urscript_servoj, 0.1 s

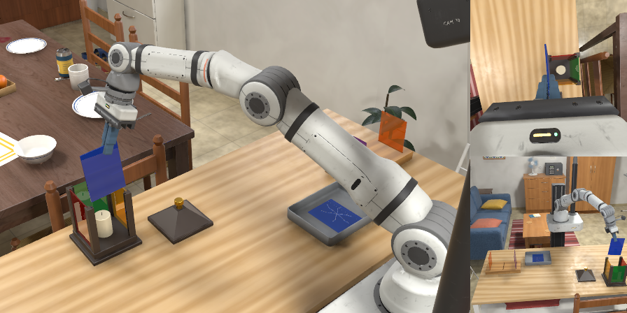R joints -15 56 42 20 76 104, 762 268 316, 2 36 -93, 100 -5 0, 2. Torso joints 594. Base. Camera -368 846 1097, 63 -55 -55, -65 -76 0
servoj([-0.2642, 0.9727, 0.7349, 0.3575, 1.3335, 1.8167])
rq_move(250)
set_torso([0.594])
set_base([0.000, 0.000, 0.0000])

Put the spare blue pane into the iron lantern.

servoj([-0.2633, 0.9710, 0.7441, 0.3583, 1.3256, 1.8139])
rq_move(254)
set_base([0.000, 0.000, 0.0002])
